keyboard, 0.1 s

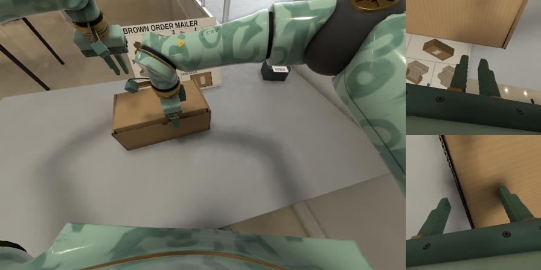R -100 342 317, -7 98 21, -29 -22 93, 77. L -272 253 432, -5 97 24, -97 1 -23, 17. Base. Head 3 56. Camera 475, 0 83 56, 100 0 0

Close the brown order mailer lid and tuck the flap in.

R> x1 L> a1 s1 x2
